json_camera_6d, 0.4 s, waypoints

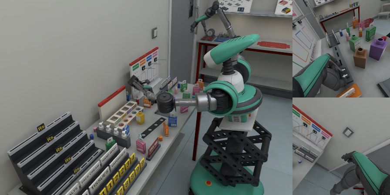R 414 -518 1715, 3 86 51, -85 -24 47, 96, tips 15 -12 123, 21 106 124, 4 106 125, -13 107 122, -28 104 102. L 35 12 1599, 31 89 34, -49 46 -74, 18, tips 15 -23 124, 15 -69 125, 7 -44 70, -10 -40 62, -21 -39 56. Base. Camera 1675, -3 -86 -51
{"right": {"position": [0.414, -0.518, 1.715], "rotation": [-0.524, 0.446, -0.725, -0.851, -0.242, 0.466], "gripper": 0.096, "thumb": [0.015, -0.012, 0.123], "index": [0.021, 0.106, 0.124], "middle": [0.004, 0.106, 0.125], "ring": [-0.013, 0.107, 0.122], "little": [-0.028, 0.104, 0.102]}, "left": {"position": [0.035, 0.012, 1.599], "rotation": [0.811, -0.067, -0.581, -0.493, 0.455, -0.741], "gripper": 0.018, "thumb": [0.015, -0.023, 0.124], "index": [0.015, -0.069, 0.125], "middle": [0.007, -0.044, 0.070], "ring": [-0.010, -0.040, 0.062], "little": [-0.021, -0.039, 0.056]}, "base": [0.000, 0.000, 0.000]}

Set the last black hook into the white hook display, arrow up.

{"right": {"position": [0.415, -0.518, 1.715], "rotation": [-0.524, 0.446, -0.725, -0.851, -0.242, 0.466], "gripper": 0.096, "thumb": [0.015, -0.012, 0.123], "index": [0.021, 0.106, 0.124], "middle": [0.004, 0.106, 0.125], "ring": [-0.013, 0.107, 0.122], "little": [-0.028, 0.104, 0.102]}, "left": {"position": [0.034, 0.001, 1.593], "rotation": [0.811, -0.067, -0.581, -0.493, 0.455, -0.741], "gripper": 0.003, "thumb": [0.016, -0.036, 0.121], "index": [0.016, -0.056, 0.122], "middle": [0.007, -0.044, 0.066], "ring": [-0.009, -0.040, 0.058], "little": [-0.021, -0.039, 0.054]}, "base": [0.000, 0.000, -0.001]}
